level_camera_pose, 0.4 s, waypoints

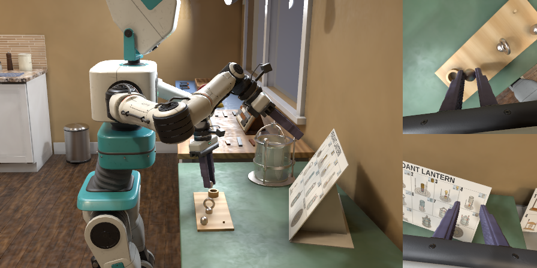R 285 340 1244, 77 64 1, 1 0 -100, 42. L 35 600 1479, 15 99 -5, -52 4 -85, 24. Base. Camera 682, 0 27 96, 100 -1 0
R571585561577564501501500400042 L509650620515599495448504415024 B500500500

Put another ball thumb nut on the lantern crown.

R571585561577564500500500400042 L520640633537592489486494401000
